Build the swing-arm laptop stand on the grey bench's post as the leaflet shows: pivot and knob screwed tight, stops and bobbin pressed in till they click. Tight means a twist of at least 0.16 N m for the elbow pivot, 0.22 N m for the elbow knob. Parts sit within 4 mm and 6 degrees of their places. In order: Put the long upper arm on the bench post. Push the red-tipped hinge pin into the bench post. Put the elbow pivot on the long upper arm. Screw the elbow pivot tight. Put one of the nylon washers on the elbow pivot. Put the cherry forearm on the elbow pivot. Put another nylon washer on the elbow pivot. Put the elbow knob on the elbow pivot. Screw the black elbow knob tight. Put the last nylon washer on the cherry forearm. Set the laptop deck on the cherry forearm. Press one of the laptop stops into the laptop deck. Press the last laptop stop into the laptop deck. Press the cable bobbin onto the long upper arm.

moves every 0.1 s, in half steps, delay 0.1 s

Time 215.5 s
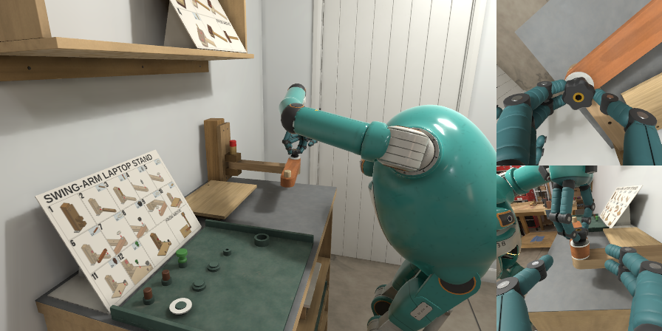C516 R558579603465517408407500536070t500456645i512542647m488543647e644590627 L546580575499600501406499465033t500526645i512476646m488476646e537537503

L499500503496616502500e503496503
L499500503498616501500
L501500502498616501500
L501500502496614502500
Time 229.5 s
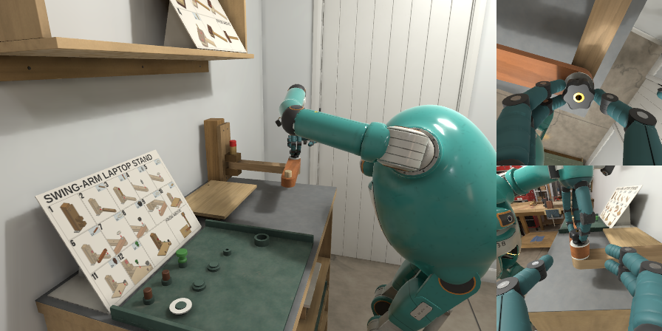C516 R557579603465517408407500536070t500456645i512542647m488543647e644590627 L546581575498600500503500600035t500526645i512474646m488475646e537538504

L500500500500494500500t500503500i500498500m500497500
L500500500500488500500t500504500i500496500m500496500
L500500500502450499500t500509500i500491500m500491500
L500500500502410499500
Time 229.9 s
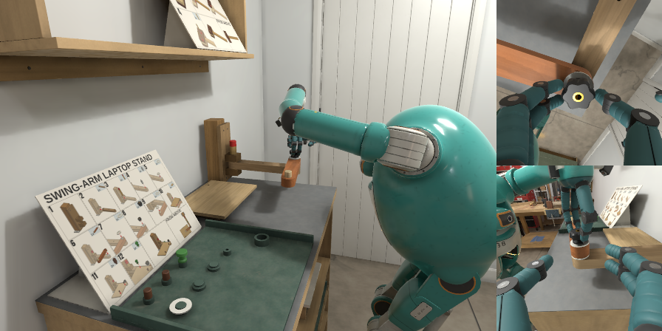C516 R557579603465517408407500536070t500456645i512542647m488543647e644590627 L546581576499600501492499600042t500530645i512470647m488471646e537538504

L500500500502392499500i500495500e502494499
L500500500503386501500
L499500498503384501500
L499502498504386498500
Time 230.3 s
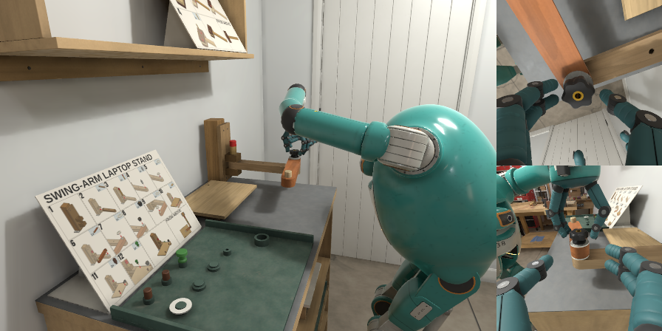C516 R558579603465517408407500536070t500456645i512542647m488543647e644590627 L546581575498600501415498553055t500537645i512464647m488464646e537538504

L500500500504386498500e498494496
L500500500504384498500
L500498500502382499500
L500500500502384499500
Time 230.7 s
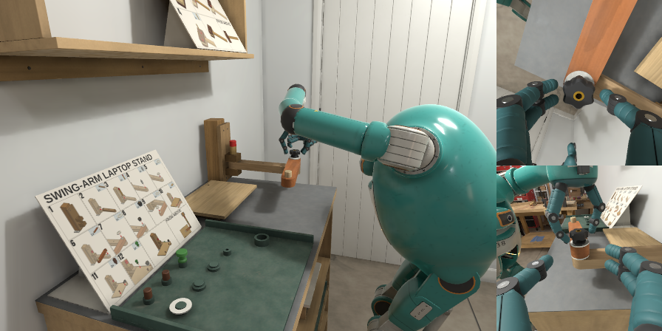C516 R557579603465517408407499536070t500456645i512542647m488543647e644589627 L546581575499600501402499480055t500537645i512464647m488464646e537537503

L501500502504386500500e499494498
L502500499504386500500
L502500499504382498500
L500500500504384498500e500494500
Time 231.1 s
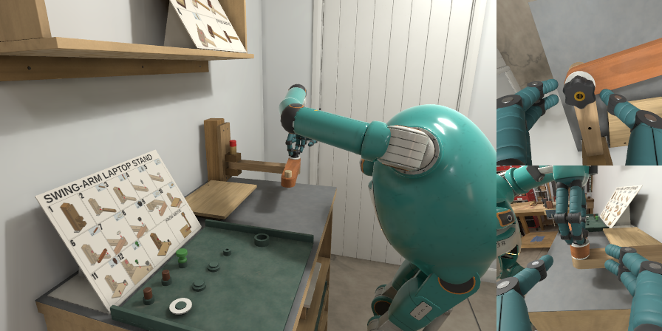C516 R557579603465517408407500536070t500456645i512542647m488543647e644590627 L546581575498600502453501412055t500537645i512464647m488464646e537537503

L500500500502384499500
L500500500502386499500
L501500502504386498500e500494500
L500500500504384498500
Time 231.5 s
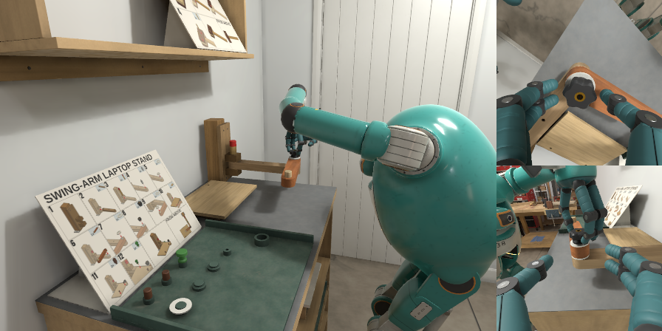C516 R557579603465517408407500536070t500456645i512542647m488543647e644590627 L546581576498600501547502412055t500537645i512464647m488464646e537535503

L500500500504384498500
L503498501504386498500t500496500i500504500m500504500e502492499
L502500499502384499500t500488500i500512500m500512500
L500500500502382499500i500512500
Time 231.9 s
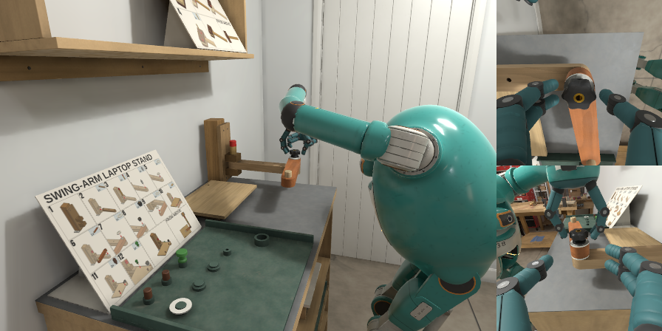C516 R557579603465517408407499536070t500456645i512542647m488543647e644590627 L547581575498600501598502480047t500532645i512468647m488468646e537534503

L498502501504384498500t500488500i500512500m500512500
L499500503504392500500t500499500i500500499m500499500e501490497
L498500501503430501500t500494498i500502499m500503499
L498502501500474500500t500488495i500506497m500507497
